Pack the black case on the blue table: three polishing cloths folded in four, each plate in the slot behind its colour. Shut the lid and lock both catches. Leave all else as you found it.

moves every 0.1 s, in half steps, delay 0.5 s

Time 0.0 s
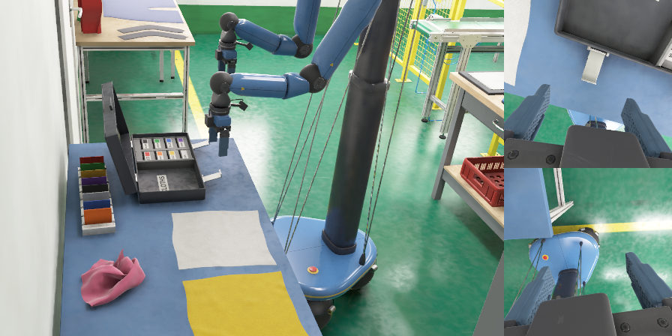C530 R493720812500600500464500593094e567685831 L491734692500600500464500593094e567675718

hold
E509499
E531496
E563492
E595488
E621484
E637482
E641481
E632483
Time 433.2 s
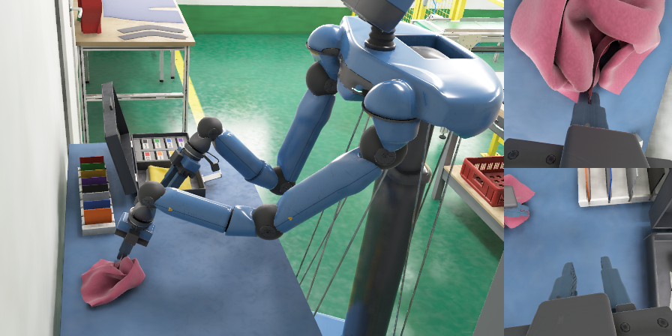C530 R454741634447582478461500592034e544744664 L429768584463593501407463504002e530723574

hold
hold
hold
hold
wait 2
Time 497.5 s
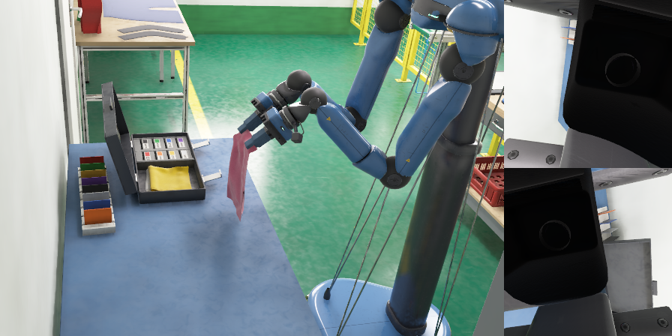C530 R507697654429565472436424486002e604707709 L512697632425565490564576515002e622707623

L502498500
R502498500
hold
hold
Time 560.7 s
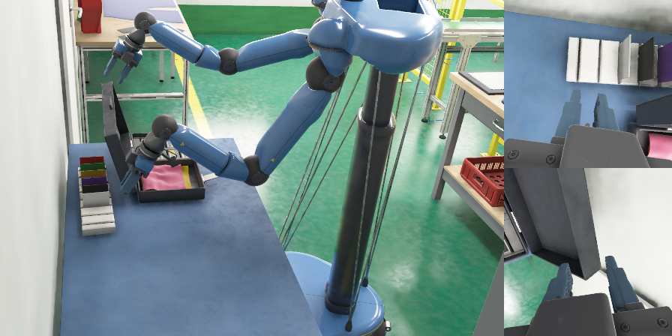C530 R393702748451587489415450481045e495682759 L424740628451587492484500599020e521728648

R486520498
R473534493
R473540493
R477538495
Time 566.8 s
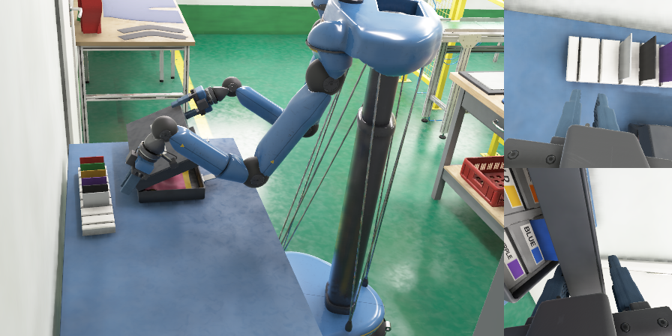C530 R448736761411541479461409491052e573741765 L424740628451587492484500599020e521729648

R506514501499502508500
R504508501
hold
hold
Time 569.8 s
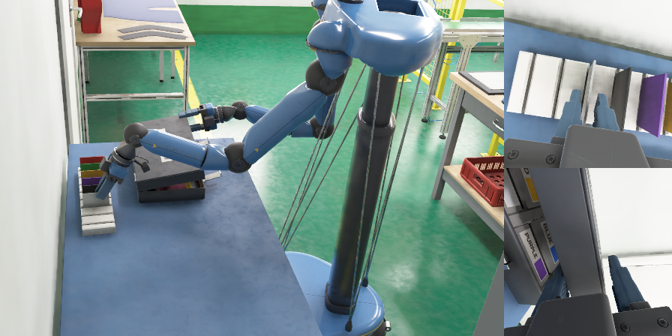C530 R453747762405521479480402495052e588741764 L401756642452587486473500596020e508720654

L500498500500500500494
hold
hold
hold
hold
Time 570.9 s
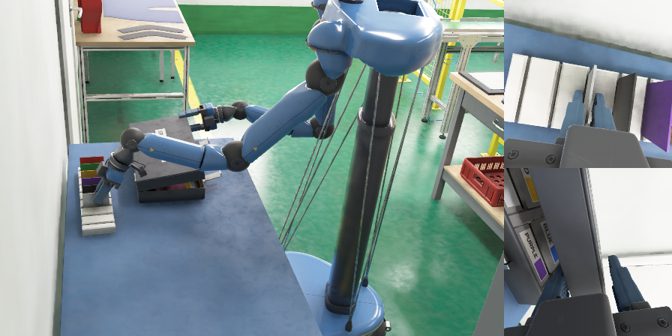C530 R453747762405521479480402495052e588741764 L399759641452587486473500596014e507719654

L500498500500500500497
hold
hold
hold
hold
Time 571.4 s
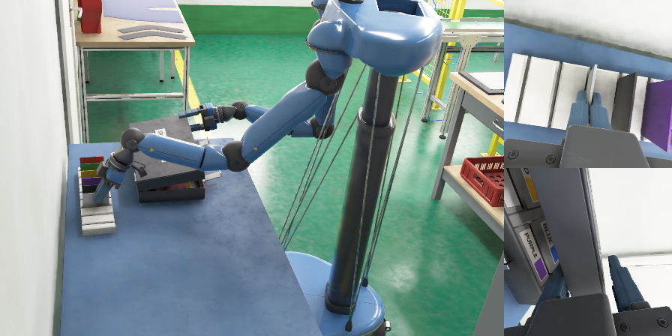C530 R453747762405521479480402495052e588741764 L399760641452587486473500596006e507719654

L500490500
L500480500
L500472500
L502470500
L509468495
L519468488
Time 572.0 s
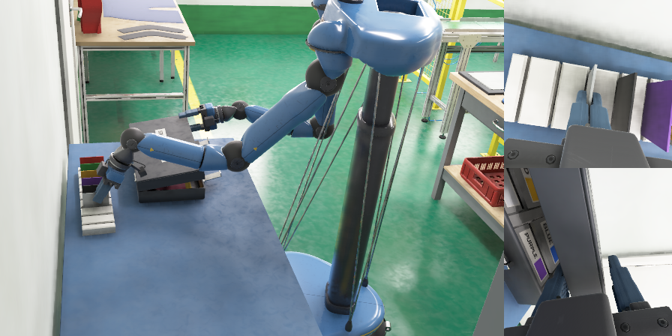C530 R453747762405521479480402495052e588741764 L399759641452587486473500596006e507719654

L529466478500502500500
L537462471500506500500
R500494498500500498500 L542466462500508500500
R498490498499500496500 L541472458500510500500
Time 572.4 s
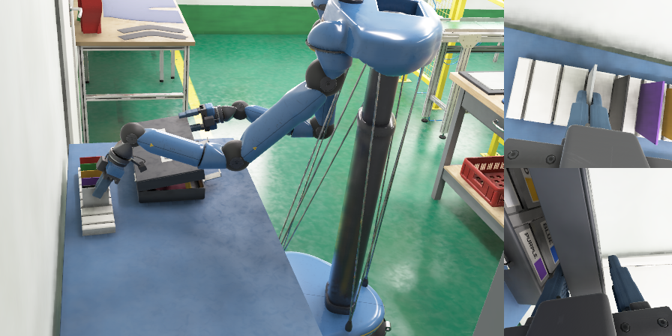C530 R453747762405521479480402495052e588741764 L399754641452587486473500596006e506718654

R496484497501498492500 L536480463500510500500
R492476497502498488500 L527484474500508500500
R487468496504500485500 L521490489500508500500
R483464496506500481500 L516496500500508500500
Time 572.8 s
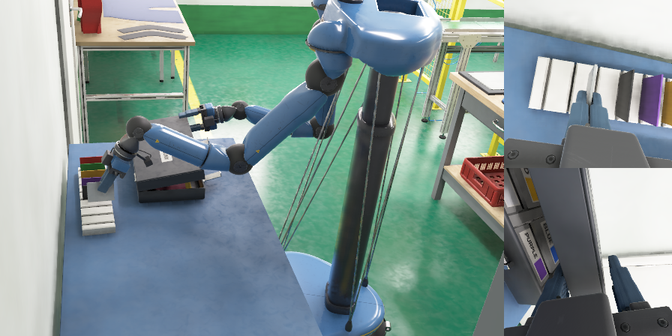C530 R453747762405521479480402495052e588741764 L405746637452587487475500597006e509721652

R479458495505500477500 L517498508500510500500
R475454495505502475500 L524500511500512498500
R471454496507500473500 L528500511500512498500
R469456494507500473500 L526498511500512500500
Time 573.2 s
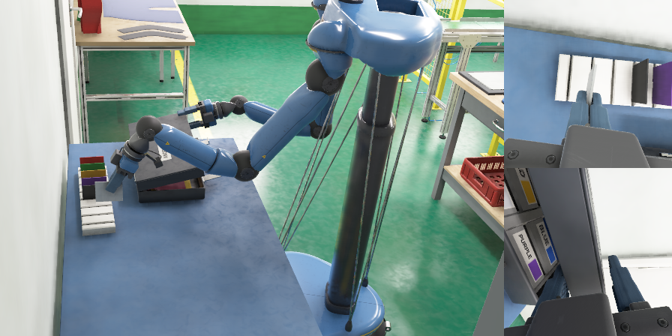C530 R452744761406527478474404494052e585741764 L413741629451586491482500598006e514724648

R467458492507500475500 L526498511500512500500
R465462490505500475500 L526498511500514500500
R463464491505500477500 L526498511500514500500
R459466491505500479500 L526498511502512500500
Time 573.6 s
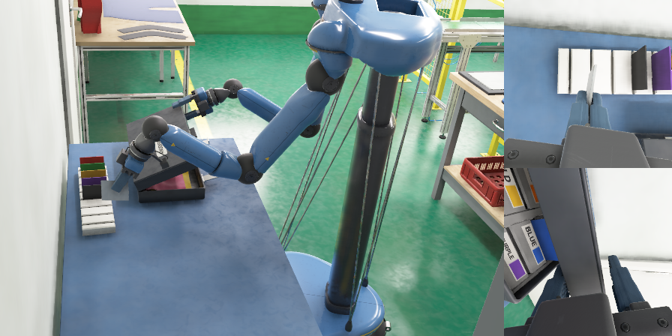C530 R448735760412543480458410491052e573741765 L418741631450587495490500599006e517726648

R456468489503500479500 L526498511500512500500
R456470489504500481500 L526500513500514500500
R454472490506500481500 L526498511500514500500
R454474490506500481500 L526498511500512500500
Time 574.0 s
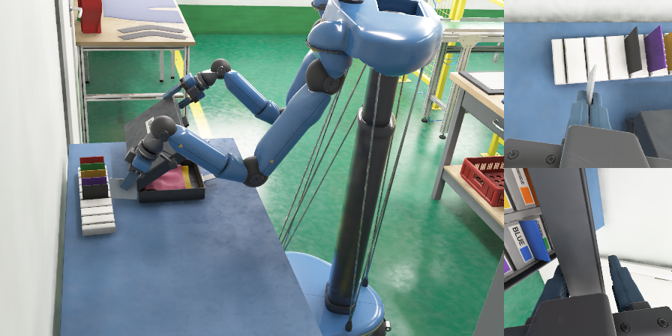C530 R441726759422560482441420487052e551737766 L423740633450587499500501600006e521729648

R452478488504500481500 L528498511500512500500
R452482488504500483500 L528498511500514500500
R450484488502500486500 L526500511502512498500
R448486488503500490500 L526498511502512498500
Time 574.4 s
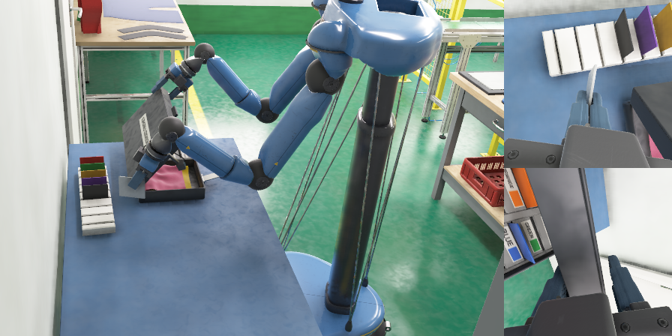C530 R431719757432572485430431484052e532728765 L429740636450586505510501600006e525731648

R452490490 L526498511500514500500
R456492489500500498500 L528498513500514500500
R465494492 L528498513500512500500
R471496494500500500500 L526498511500512500500
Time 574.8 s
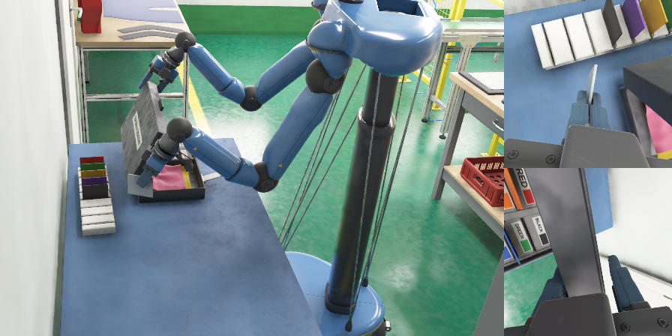C530 R419714754445582487420443482052e514712763 L436740638451587510521501598006e530733649

R481498496 L521498509500510500500
R490498497 L515498506500508500500
R496500499 L508498503
hold
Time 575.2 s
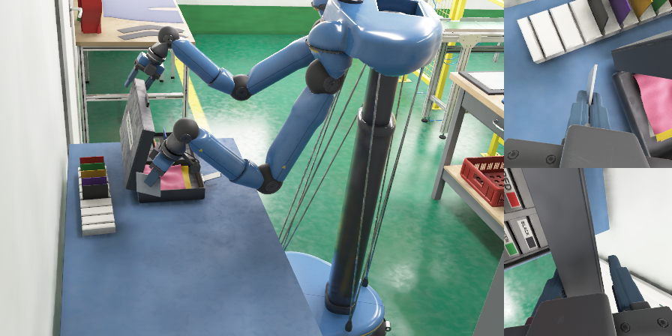C530 R410712752449585488417447481052e507705762 L441739640452587515530500595006e533734649

hold
hold
hold
R502498500
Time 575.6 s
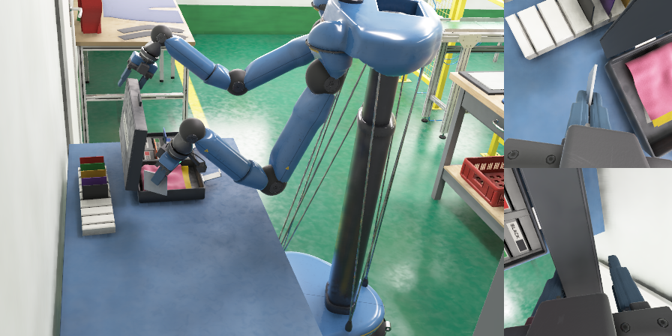C530 R405711751449585488417447481052e505701761 L446739642453587518537500593006e535736649

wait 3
L503500520500508500500
L506500544500516500500
L508498565500522500500
L508498580500526500500
L509498586500528500500
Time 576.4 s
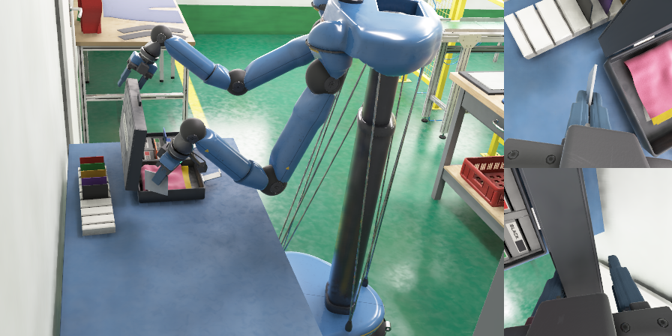C530 R405711751449585488417447481052e505701761 L446739643454587518537500593006e535736649

L509500588500530500500
L511500585502530500500
L511498583502530500500
L509498584500530500500
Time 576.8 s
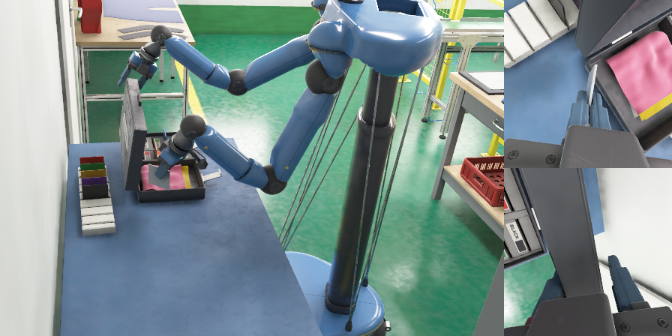C530 R405711751449585488417447481052e505701761 L447739654457587524549500587006e536736651

L509498586500530500500
L511500585502528500500
L511500583502528500500
L511498583500528500500
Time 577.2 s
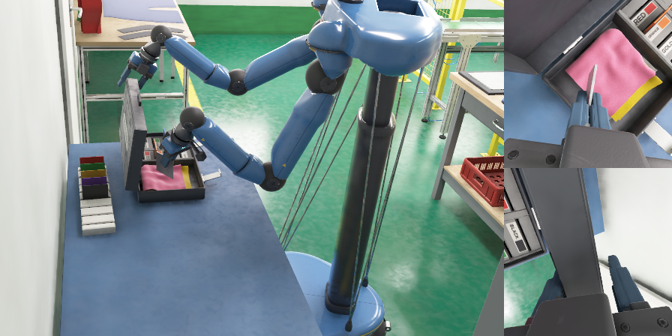C530 R405711751449585488417447481052e505701761 L450739673463587534568500574006e536736656

L511498583500526500500
L509500584500524500500
L509500584502524502500
L510500581502522500500
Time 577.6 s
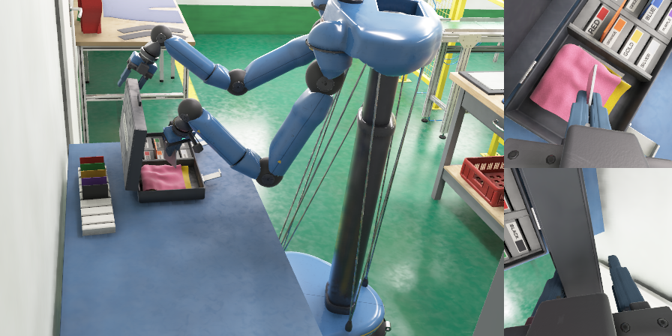C530 R405711751449585488417447481052e505701761 L452740692472587541582500557006e533735661

L508504580500522500500
L503520572500518500500
L499536557502510500500
L500544532
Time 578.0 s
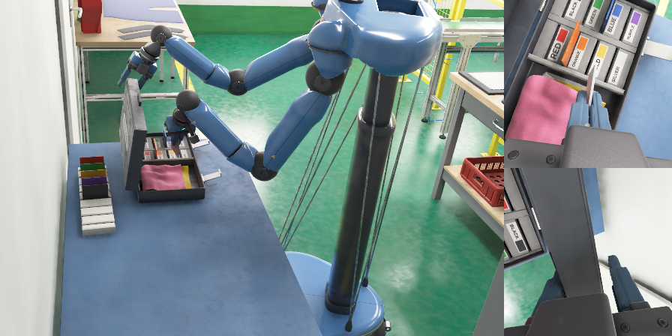C530 R405711751449585488417447481052e505701761 L454740711481587545592500539006e530733667

L499540510
L500524500
hold
hold
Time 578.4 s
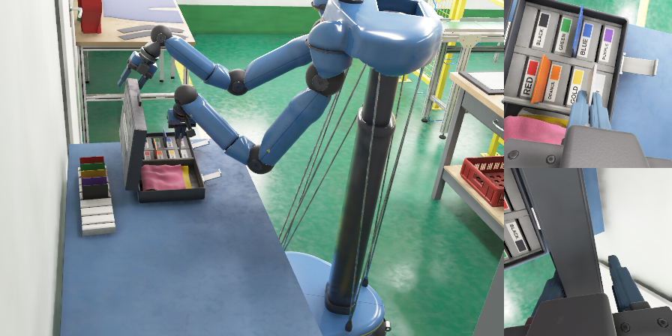C530 R405711751449585488417447481052e505701761 L455744729488587548597500524006e527731674

hold
L504502499
L506506499
L504510499
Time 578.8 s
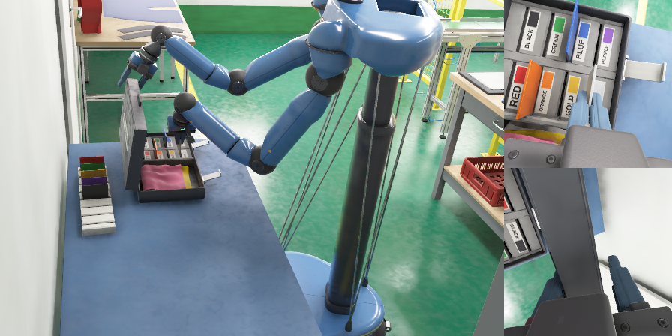C530 R405711751449585488417447481052e505701761 L455750731488587549597500524006e529732674

L502512500
L502514500
L502516500
L500516500
L500514498
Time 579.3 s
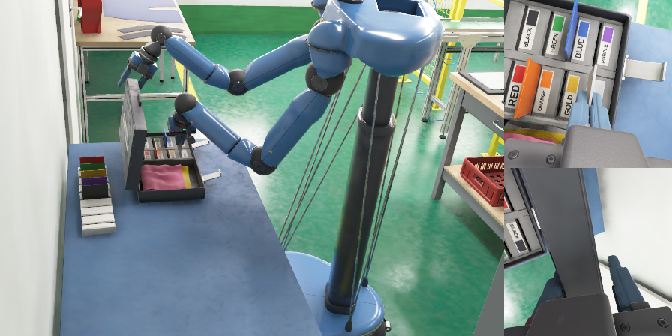C530 R405711751449585488417447481052e505701761 L455751731488587549597500524006e530732673

L498516498
L498516500
L498516500498500502500
L500514500
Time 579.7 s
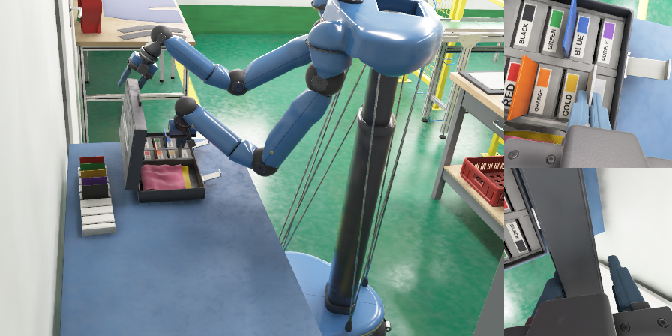C530 R405711751449585488417447481052e505701761 L456754731488587549597500524006e531733673

L500508498
hold
hold
L498500500500498500514
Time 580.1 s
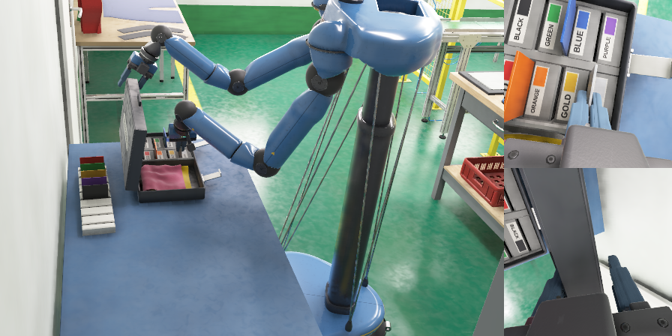C530 R405711751449585488417447481052e505701761 L456758731489586549597499524006e532733672

hold
hold
hold
L500500500500500500500
hold
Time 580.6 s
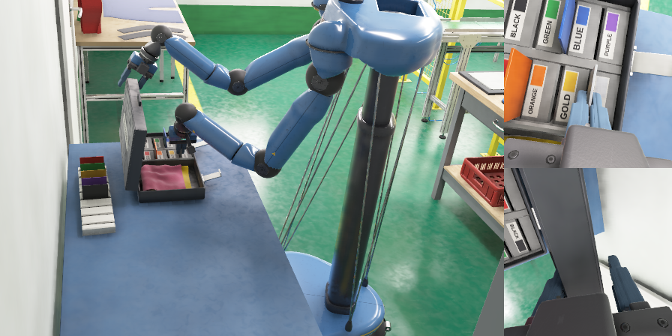C530 R405711751448585488417447481052e505701761 L456759731488587548597500524006e533734672

hold
hold
L502498500
L502492498
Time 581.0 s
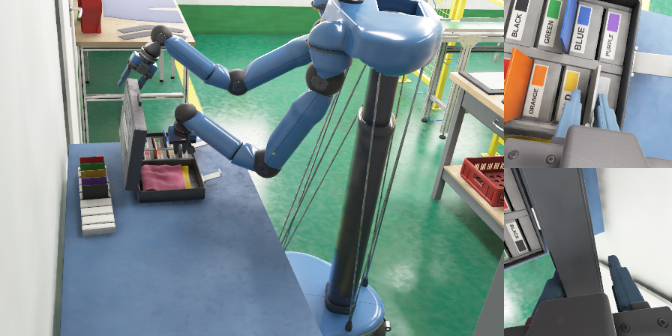C530 R405711751449585488417447481052e505701761 L455760731488587548597500524020e532734672

L501482494
L502470488
L504460483
L505448477
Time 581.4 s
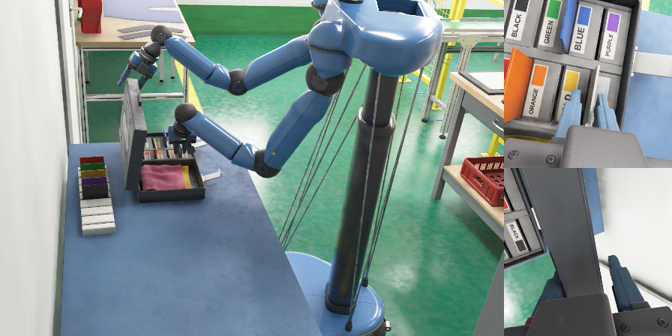C530 R405711751449585488417447481052e505701761 L455760731488587548597500524020e532734672

L507444475
L506466483
L501490494
L500498500
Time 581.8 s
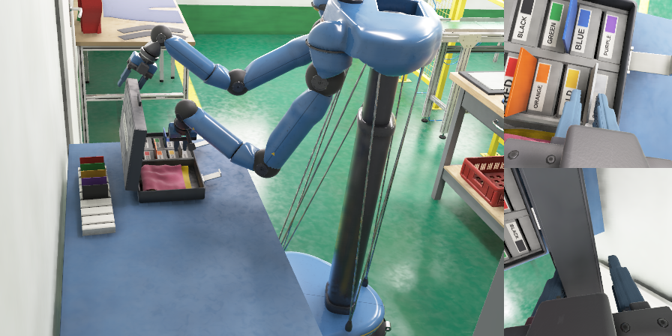C530 R405711751449585488417447481052e505701761 L456755729488587548597500524020e532733672

hold
L502500498
L499494480500494500500
L496488456500486500500
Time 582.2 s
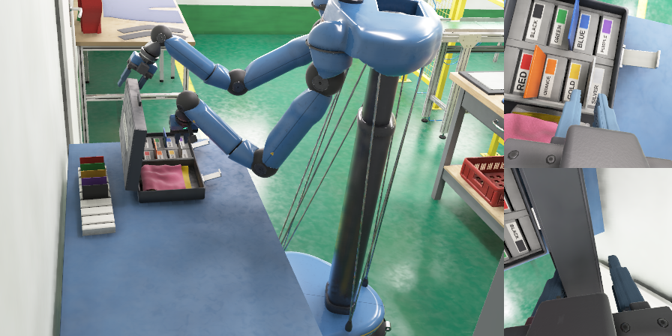C530 R405711751449585488417447481052e505701761 L457746724488587548597500524020e530733671

L496484434500478500500
L496480418500474500500
L495478414500472500500
L493480412500470500500
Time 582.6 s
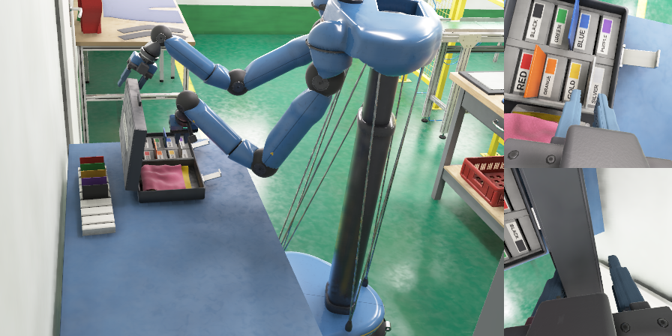C530 R405711751449585488417447481052e505701761 L457746724488587548597500525020e530733671

L491488410498470500500
L487494411498470500500
L487498411500470500500
L486500409500470500500
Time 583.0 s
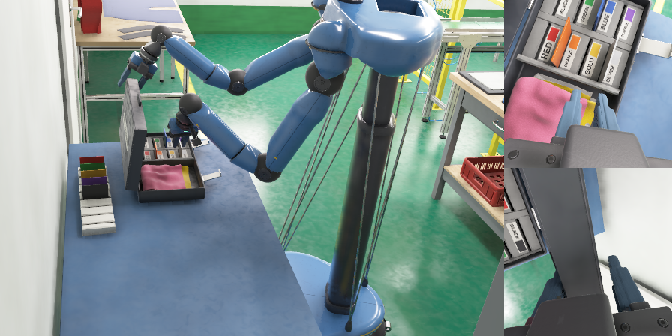C530 R405711751449585488417447481052e505701761 L456741708479587546591500541020e533734667

L486500409500470500500
L484500409500470500500
L484500409498470500500
L486498409498468500500
